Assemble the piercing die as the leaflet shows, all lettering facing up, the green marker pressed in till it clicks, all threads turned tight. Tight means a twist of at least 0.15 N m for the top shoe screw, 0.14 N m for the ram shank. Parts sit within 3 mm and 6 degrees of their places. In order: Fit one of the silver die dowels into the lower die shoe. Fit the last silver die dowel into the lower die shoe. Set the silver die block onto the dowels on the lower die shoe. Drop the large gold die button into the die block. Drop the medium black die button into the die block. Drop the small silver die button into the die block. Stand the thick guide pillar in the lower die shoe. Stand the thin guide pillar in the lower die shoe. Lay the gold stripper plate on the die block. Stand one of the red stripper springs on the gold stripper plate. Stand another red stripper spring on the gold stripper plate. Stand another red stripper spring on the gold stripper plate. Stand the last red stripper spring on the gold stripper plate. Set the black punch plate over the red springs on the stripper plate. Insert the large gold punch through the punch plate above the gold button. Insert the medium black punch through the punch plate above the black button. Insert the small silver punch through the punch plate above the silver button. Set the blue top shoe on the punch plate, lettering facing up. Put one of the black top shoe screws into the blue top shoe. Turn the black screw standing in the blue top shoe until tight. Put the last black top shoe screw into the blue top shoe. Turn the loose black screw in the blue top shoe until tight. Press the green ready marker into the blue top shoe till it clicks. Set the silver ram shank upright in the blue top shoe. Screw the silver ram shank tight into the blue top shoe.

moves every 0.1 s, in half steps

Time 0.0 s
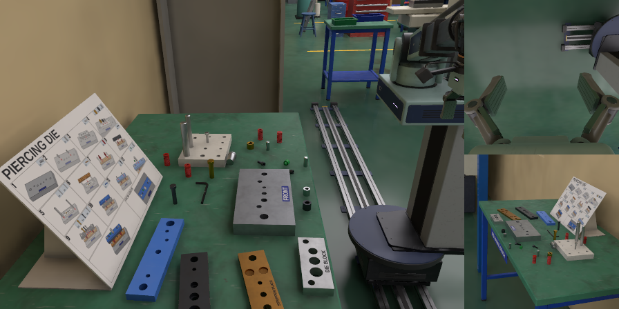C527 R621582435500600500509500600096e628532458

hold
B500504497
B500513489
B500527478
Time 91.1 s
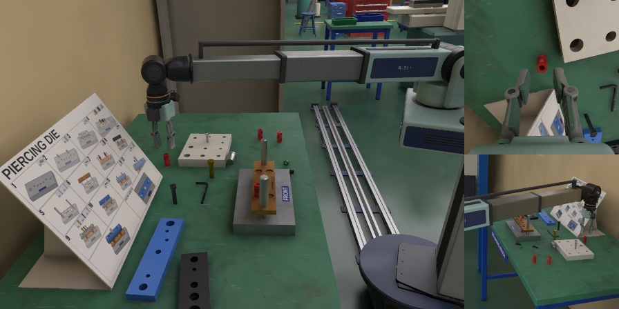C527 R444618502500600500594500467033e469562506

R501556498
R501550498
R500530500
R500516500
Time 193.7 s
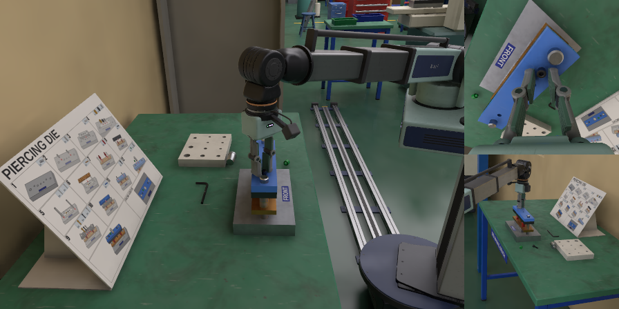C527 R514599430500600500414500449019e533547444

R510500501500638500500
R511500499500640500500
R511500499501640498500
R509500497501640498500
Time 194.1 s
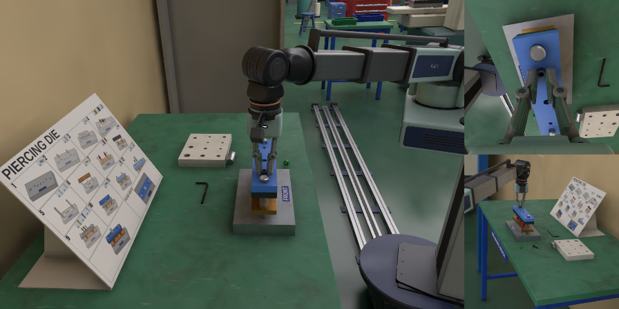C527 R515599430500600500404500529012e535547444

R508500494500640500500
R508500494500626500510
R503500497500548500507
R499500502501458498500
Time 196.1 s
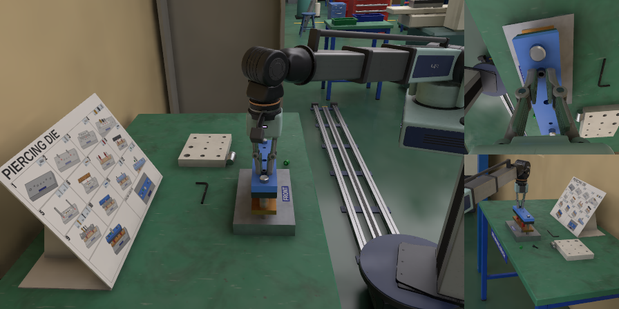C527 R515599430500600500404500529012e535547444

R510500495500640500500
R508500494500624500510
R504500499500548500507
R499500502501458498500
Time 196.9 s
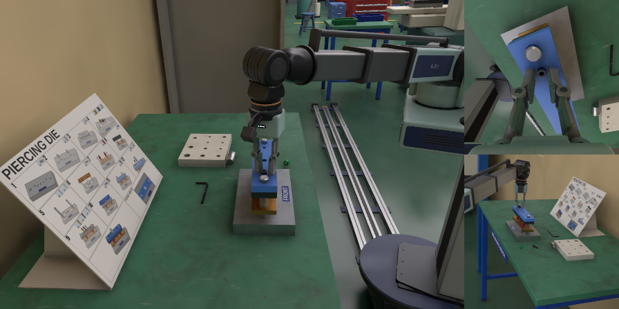C527 R515599430500600500404500529019e535547444

R490500499500360500500
R491500497500360500500
R491500495500360500500
R493500496500374500481
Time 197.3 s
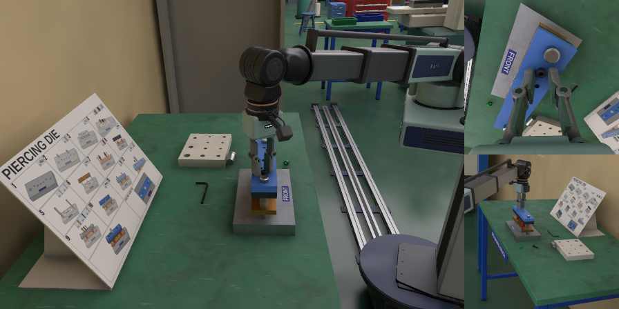C527 R514599429500600500415500448019e533547444

R498500499500452500500
R503500503500542500500
R507500504500610500500
R509500505500634500500
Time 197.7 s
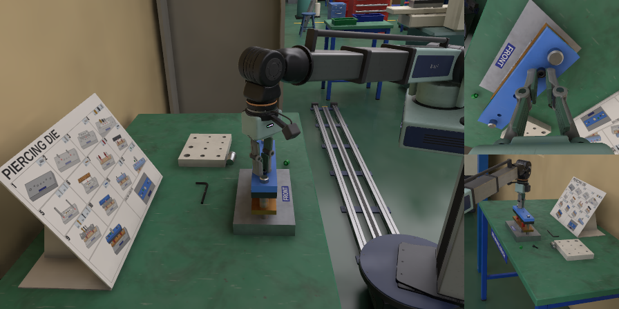C527 R514599430500600500414500449012e533546444

R509500503500640500500
R510500501500640500500
R509500499500640500500
R509500497500640500500
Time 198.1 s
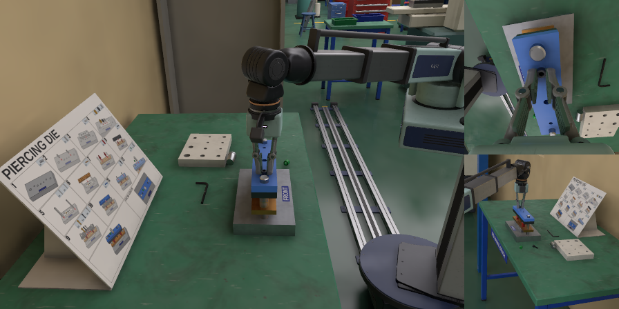C527 R515599430500600500404500529012e535547444

R508500494500640500500
R508500494500624500510
R503500497500548500507
R499500502500458500500
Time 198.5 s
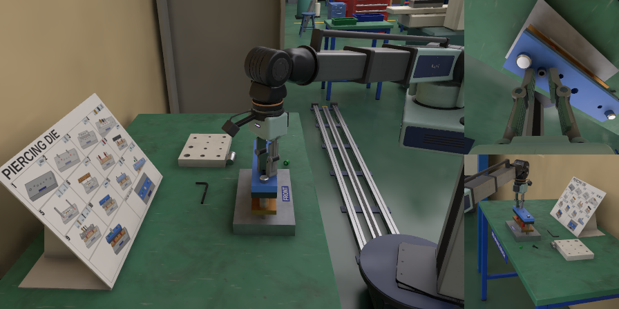C527 R517599429500600500445500584020e536547444

R494500506500392500500
R492500506500366500500
R491500503500360500500
R491500501500360500500
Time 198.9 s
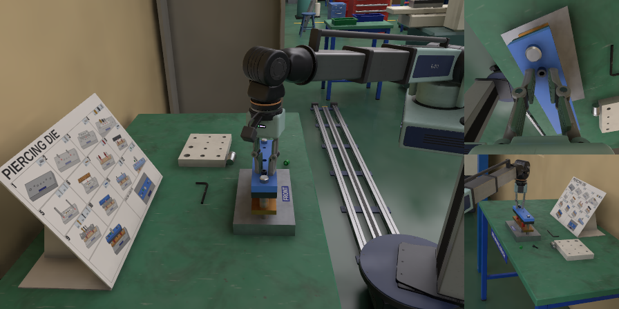C527 R515599430500600500404500529019e535547445

R490500499500360500500
R490500499500360500500
R491500497500360500500
R493500496500366500500
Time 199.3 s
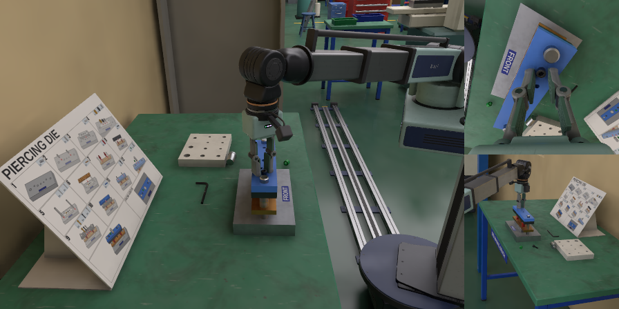C527 R514599430500600500415500448019e533547444

R497500497500406500500
R499500497500450500500
hold
hold
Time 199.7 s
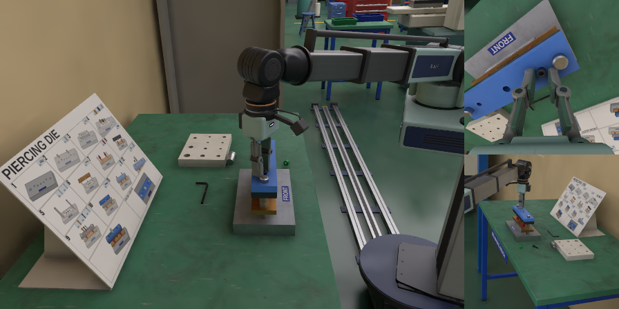C527 R513599429500600500443500418019e533547444

hold
R502498501500548500481
R506498502500594500500
R507500504500630500500
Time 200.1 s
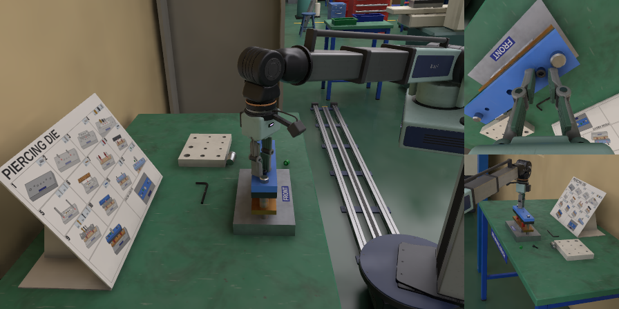C527 R513599429500600500426500433019e533546444

R509500503500638500500
R509500503500640500500
R510500501501640498500
R511500499501640498500
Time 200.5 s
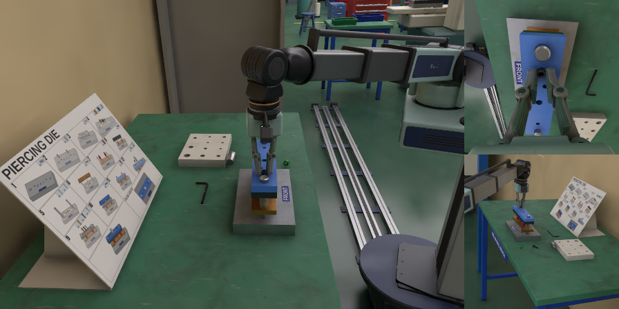C527 R515599430500600500400500509012e535546445

R509500497501640498500
R510500495501640498500
R508500494501624498510
R505500497500546500507
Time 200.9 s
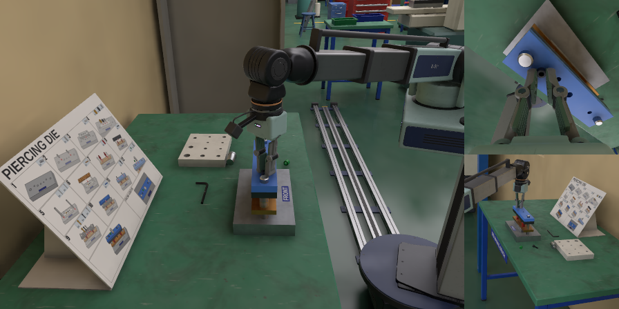C527 R516599429500600500439500579012e536546444

R501500503500458500500
R496500505500392500500
R492500506501366498500
R491500503501360498500
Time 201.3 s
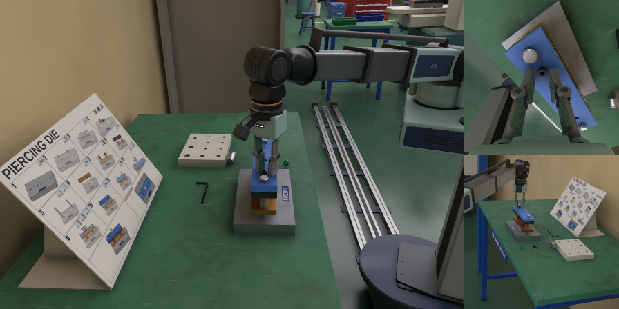C527 R516599429500600500412500548019e536547444

R489500501500360500500
R489500501500360500500
R490500499500360500500
R493500496500360500500
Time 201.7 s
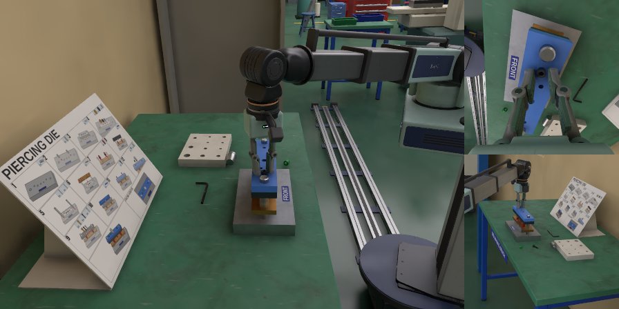C527 R514599430500600500406500467019e534546444

R493500496500374500481
R499500497500452500500
R501500503500542500500
R505500504500610500500
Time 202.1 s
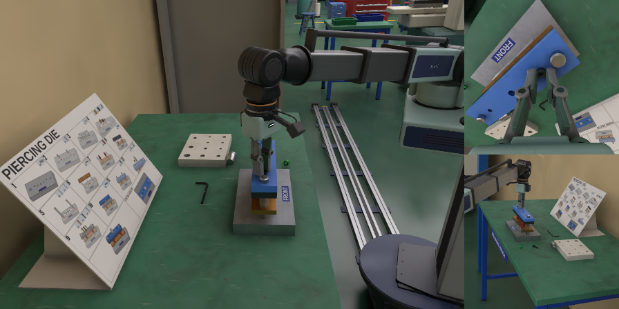C527 R513599429500600500425500434012e533546444

R508500503500634500500
R510500501500640500500
R511500499500640500500
R511500499500640500500
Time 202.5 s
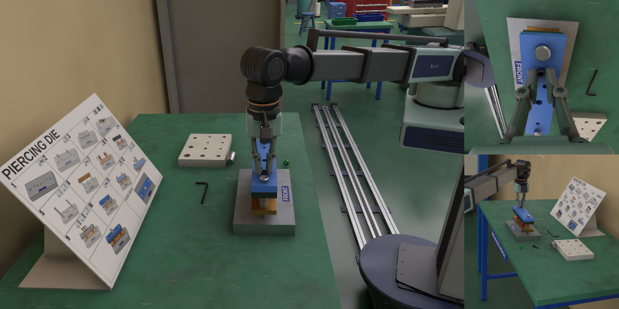C527 R515599430500600500400500509012e534546444

R509500497500640500500
R510500495500640500500
R508500494500624500510
R505500497500548500507
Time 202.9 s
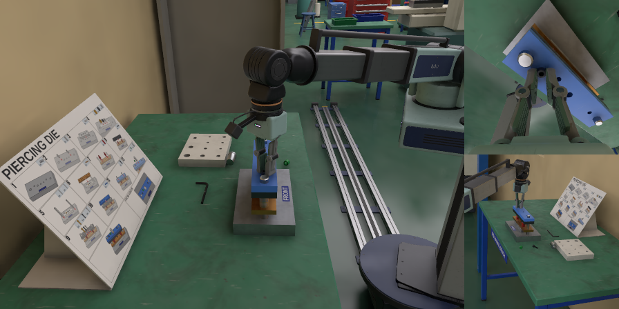C527 R516599429500600500438500579012e536547444

R499500502500458500500
R496500505500390500500
R494500504500364500500
R492500504500358500500
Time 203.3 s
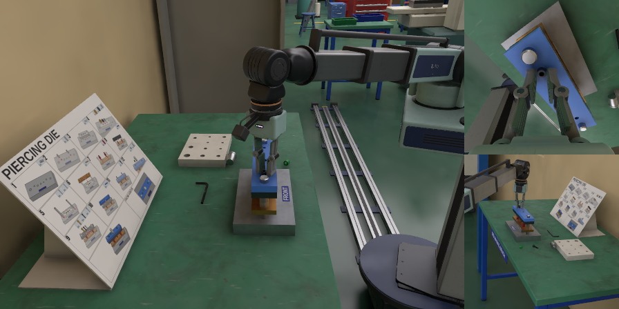C527 R516599429500600500412500548019e535547444

R491498501500360500500
R489500501500360500500
R491500497500360500500
R491500497500360500500
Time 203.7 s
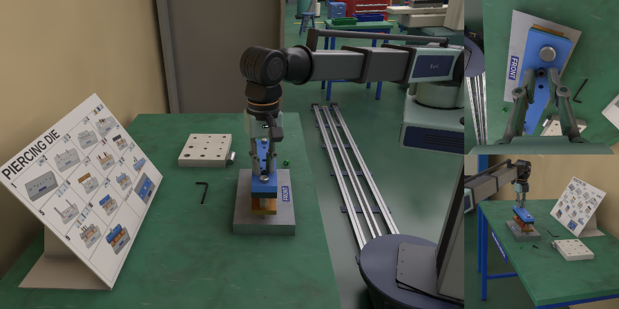C527 R514599430500600500406500467019e534546444

R493500496500376500481
R498500499500452500500
R504500501500542500500
R507500504500608500500
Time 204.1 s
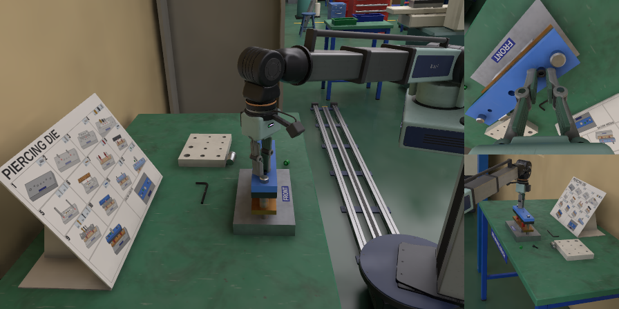C527 R513599429500600500425500434012e533546444

R508500503500634500500
R510500501500640500500
R511500499500640500500
R509500497500640500500
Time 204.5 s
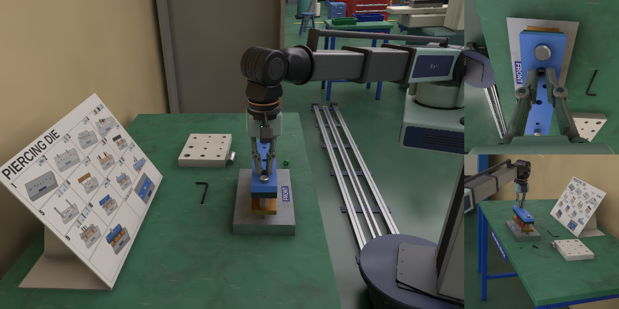C527 R515599430500600500400500509012e535547445

R510500495500640500500
R508500494500640500500
R508500494501626498510
R503500497501548498507
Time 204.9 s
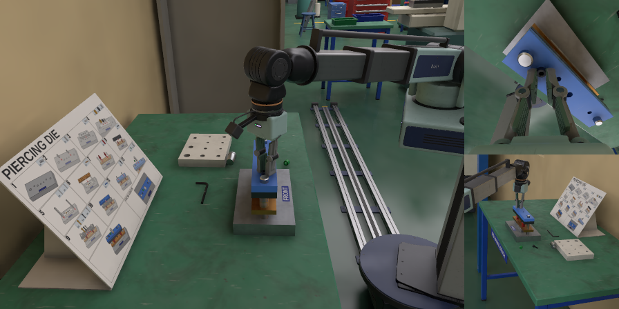C527 R516599429500600500438500579012e536547444

R499500502501458498500
R494498504500390500500
R492500506500366500500
R491500503500360500500
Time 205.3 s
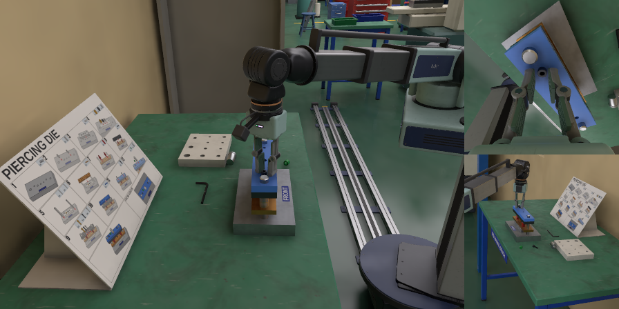C527 R516599429500600500412500548019e535546444

R491500503500360500500
R489500501500360500500
R492500499500360500500
R493500496500360500500
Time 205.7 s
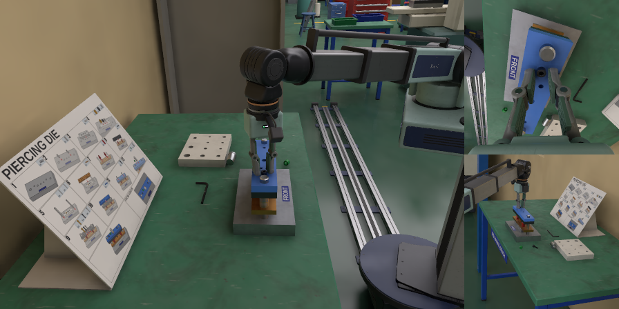C527 R514599430500600500406500467019e534546444

R494500494500374500481
R497500497500452500500
R502500501500542500500
R507500504500610500500
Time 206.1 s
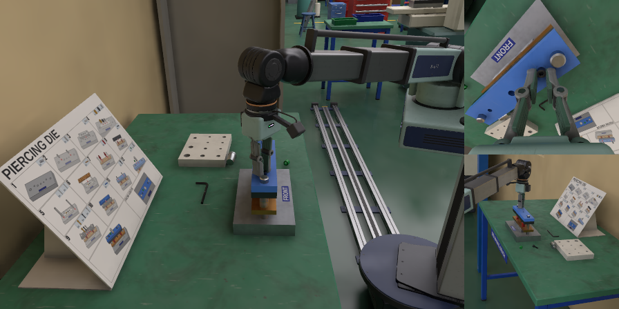C527 R513599429500600501425500433012e533547444

R508500503500634500500
R509500503500640500500
R510500501500640500500
R511500499500640500500
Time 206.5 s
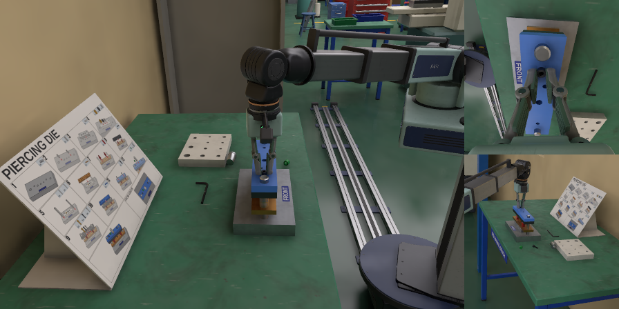C527 R515599430500600500400500509012e535547444

R509500497500640500500
R510500495500640500500
R508500494500626500510
R505500497500548500507
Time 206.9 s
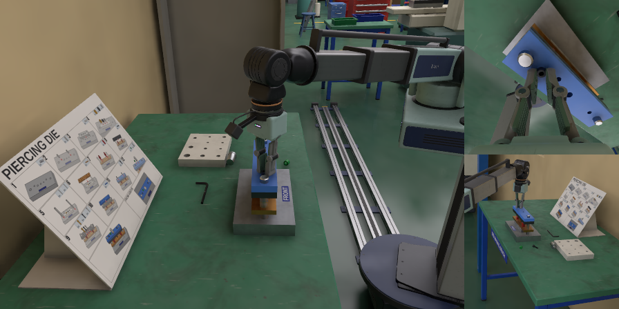C527 R516599429500600500438500579013e536547444

R499500502500458500500
R496498507500390500500
R492500506500366500500
R491500503501360498500
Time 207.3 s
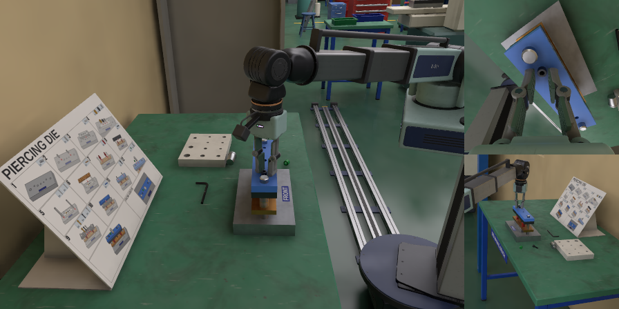C527 R516599430500600500412500548019e536547444

R491500501500360500500
R490500499500360500500
R490500499500360500500
R491498495500360500500
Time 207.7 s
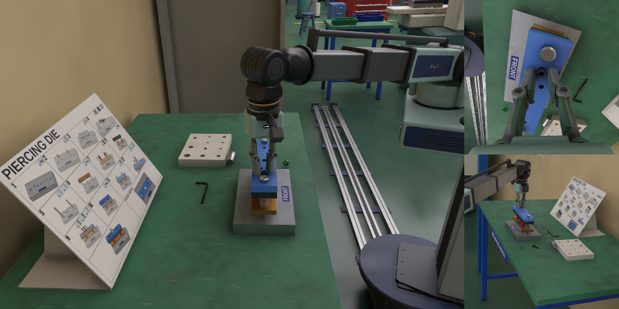C527 R514599430500600500406500467019e534546444

R491500495500368500500
R495500496500406500500
R499500497500450500500
hold
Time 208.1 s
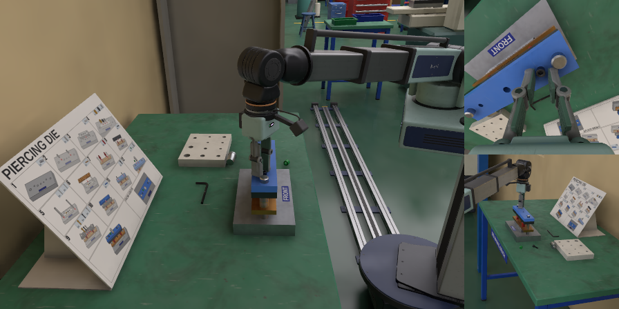C527 R513599429500600500442500419019e533546443

hold
hold
R503500503500548500481
R504500506500594500500
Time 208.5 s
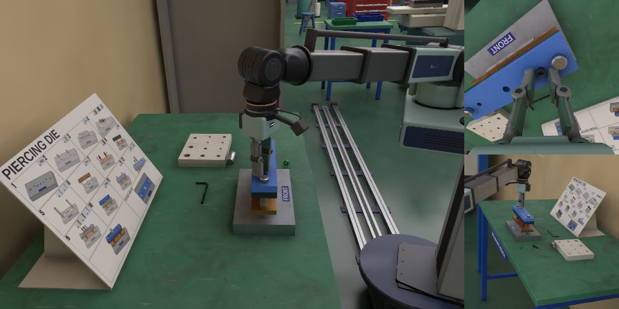C527 R513599429500600500439500421018e533546443

R506500506500630500500
R509502505500638500500
R509502503500640500500
R510502501500640500500
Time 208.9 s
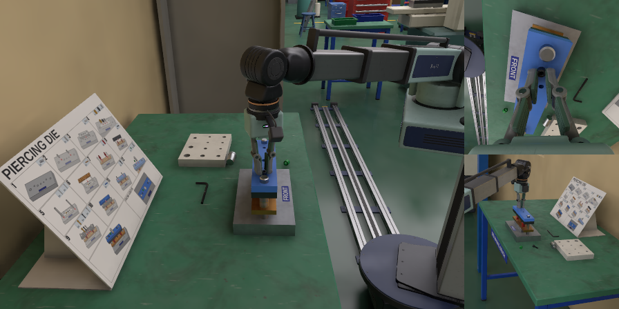C527 R514599430500600500401500488011e534546444

R511502499501640498500
R509502497501640498500
R510502495501640498500
R508502494501624498510
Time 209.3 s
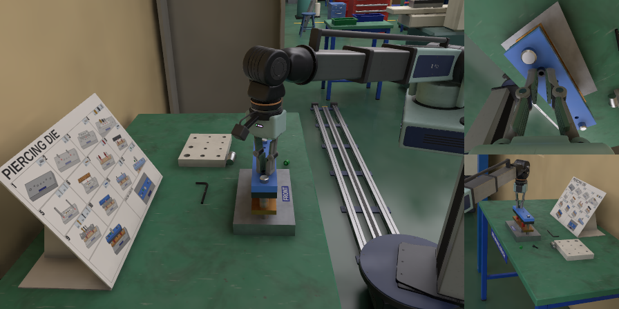C527 R516599429500600500425500566011e536546444

R504502499500546500508
R501502503500458500500
R494502506500392500500
R492500506501366498500
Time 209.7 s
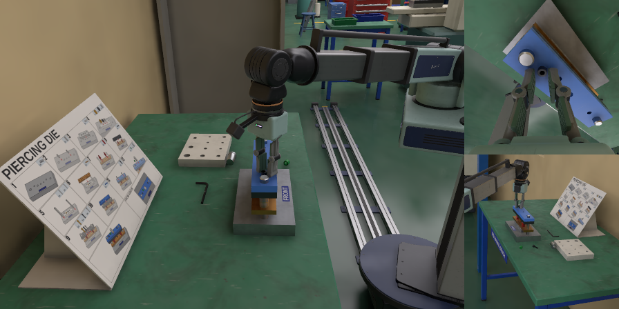C527 R516599429500600500424500565019e536547444

R491500503501360498500
R491500501500360500500
R492500499500360500500
R492500497500360500500
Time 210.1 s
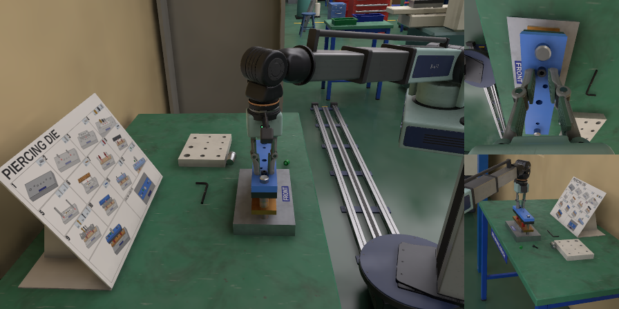C527 R515599430500600500401500487019e534547444

R491500495500360500500
R493500496500374500481
R496498499500452500500
R501500503500542500500
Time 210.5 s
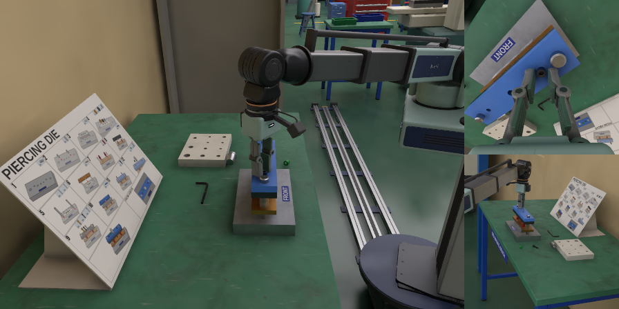C527 R513599429500600500432500426014e533547444

R507500504500610500500
R509500503500634500500
R509500503500640500500
R510500501500640500500
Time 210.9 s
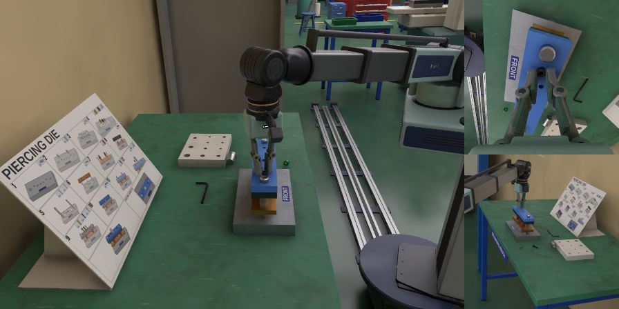C527 R514599430500600500401500488012e534547444

R511500499500640500500
R509500497500640500500
R510500495500640500500
R508500494500624500510
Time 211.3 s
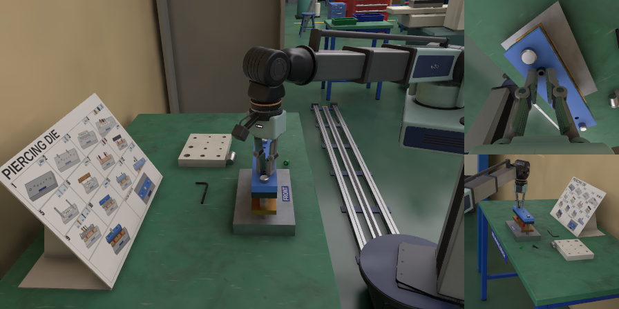C527 R516599429500600500418500557012e536547444

R505500497500548500507
R499500502500458500500
R494500506500392500500
R492500506500366500500
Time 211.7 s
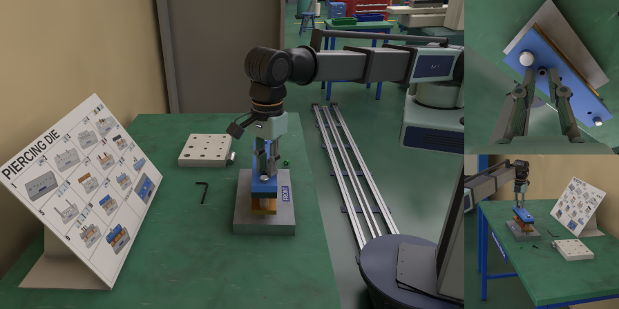C527 R516599429500600500424500565019e536547444

R491498503500360500500
R491500501500360500500
R490500499500360500500
R491500497500360500500
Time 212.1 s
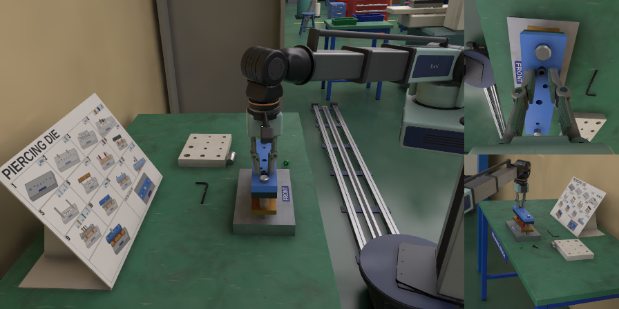C527 R515599430500600500401500487019e534547445

R491500495500360500500
R493500496500374500481
R498500499500452500500
R503500503500542500500
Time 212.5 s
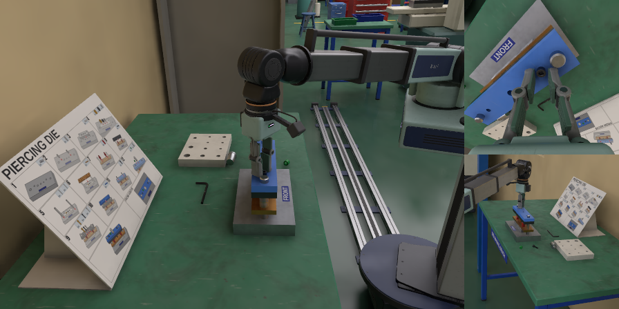C527 R513599429500600500432500426016e533546444

R507500504500610500500
R509500505500634500500
R509500503500640500500
R510500501500640500500
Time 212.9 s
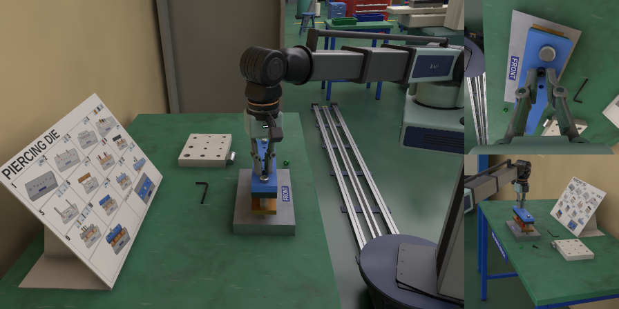C527 R514599430500600500401500488012e534547445

R511500499500640500500
R509500497500640500500
R510500495501640498500
R508500494501624498510
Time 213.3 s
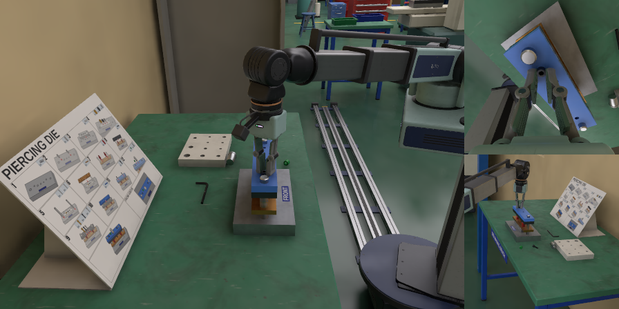C527 R516599429500600500425500566012e536547444

R505500497501546498507
R499500502500458500500
R494500506500392500500
R492500506500366500500
